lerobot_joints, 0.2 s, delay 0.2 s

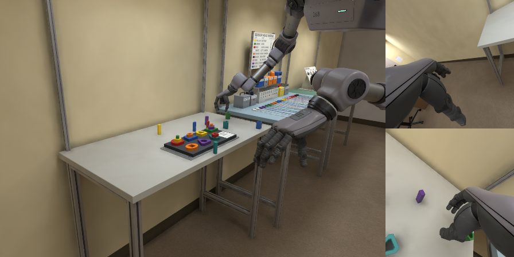R joints -41 46 76 -8 -25 98, 186 -662 944, 0 1 -100, 54 -84 -1, 47, tips 15 16 124, 23 78 126, 5 78 125, -11 40 66, -27 38 59. L joints -3 20 105 22 -58 -7, 493 357 1074, 12 3 -99, -98 18 -11, 96, tips 15 12 123, 26 -105 124, 5 -106 125, -16 -106 122, -40 -102 103. Torso joints 726. Base. Camera 885 846 1340, -30 -90 -31, -95 31 2
{"right_j1.pos": -40.6, "right_j2.pos": 46.3, "right_j3.pos": 75.7, "right_j4.pos": -7.6, "right_j5.pos": -25.1, "right_j6.pos": 98.2, "right_grip.pos": 49, "right_thumb_x.pos": 15.1, "right_thumb_y.pos": 16.1, "right_thumb_z.pos": 124.1, "right_index_x.pos": 23.3, "right_index_y.pos": 77.9, "right_index_z.pos": 125.5, "right_middle_x.pos": 5.0, "right_middle_y.pos": 77.6, "right_middle_z.pos": 125.3, "right_ring_x.pos": -11.3, "right_ring_y.pos": 40.1, "right_ring_z.pos": 65.8, "right_little_x.pos": -27.1, "right_little_y.pos": 37.9, "right_little_z.pos": 59.3, "left_j1.pos": -2.5, "left_j2.pos": 20.0, "left_j3.pos": 105.1, "left_j4.pos": 22.2, "left_j5.pos": -58.1, "left_j6.pos": -6.7, "left_grip.pos": 100, "left_thumb_x.pos": 15.0, "left_thumb_y.pos": 12.0, "left_thumb_z.pos": 123.1, "left_index_x.pos": 25.9, "left_index_y.pos": -105.4, "left_index_z.pos": 124.4, "left_middle_x.pos": 5.0, "left_middle_y.pos": -106.2, "left_middle_z.pos": 125.3, "left_ring_x.pos": -16.1, "left_ring_y.pos": -106.4, "left_ring_z.pos": 121.7, "left_little_x.pos": -39.7, "left_little_y.pos": -102.0, "left_little_z.pos": 103.2, "t1.pos": 725.8, "forward.pos": 0.0, "left.pos": 0.0, "turn_left.pos": 0.0}

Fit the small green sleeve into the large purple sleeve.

{"right_j1.pos": -41.3, "right_j2.pos": 48.2, "right_j3.pos": 66.1, "right_j4.pos": 0.7, "right_j5.pos": -28.5, "right_j6.pos": 110.8, "right_grip.pos": 49, "right_thumb_x.pos": 15.0, "right_thumb_y.pos": 16.3, "right_thumb_z.pos": 123.9, "right_index_x.pos": 23.8, "right_index_y.pos": 77.7, "right_index_z.pos": 125.5, "right_middle_x.pos": 5.0, "right_middle_y.pos": 78.2, "right_middle_z.pos": 125.6, "right_ring_x.pos": -11.4, "right_ring_y.pos": 40.1, "right_ring_z.pos": 65.9, "right_little_x.pos": -27.4, "right_little_y.pos": 37.9, "right_little_z.pos": 58.6, "left_j1.pos": -2.5, "left_j2.pos": 20.0, "left_j3.pos": 105.1, "left_j4.pos": 22.1, "left_j5.pos": -58.1, "left_j6.pos": -6.7, "left_grip.pos": 100, "left_thumb_x.pos": 15.0, "left_thumb_y.pos": 12.0, "left_thumb_z.pos": 123.1, "left_index_x.pos": 25.9, "left_index_y.pos": -105.4, "left_index_z.pos": 124.4, "left_middle_x.pos": 5.0, "left_middle_y.pos": -106.2, "left_middle_z.pos": 125.3, "left_ring_x.pos": -16.1, "left_ring_y.pos": -106.4, "left_ring_z.pos": 121.7, "left_little_x.pos": -39.7, "left_little_y.pos": -102.0, "left_little_z.pos": 103.2, "t1.pos": 725.7, "forward.pos": 0.0, "left.pos": -0.1, "turn_left.pos": 0.0}
